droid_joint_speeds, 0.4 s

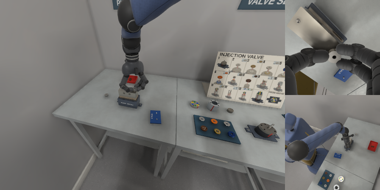R joints 142 8 -125 117 -45 35 -102, 604 74 119, 0 0 -100, 49 -87 0, 12, tips 0 -18 157, 15 15 158, -15 18 159. Torso joints 503. Base. Head 3 40. Camera 141 2 478, 76 4 -65, 5 -100 0

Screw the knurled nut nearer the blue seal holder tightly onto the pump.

[-0.15, 0.08, 0.18, -0.03, -0.27, -0.05, 1.78, 1.00, 0.000, -0.020, 0.012, 0.000, 0.019, 0.010, 0.000, 0.018, 0.010, 0.001, 0.000, 0.000, 0.000, 0.00, 0.00]
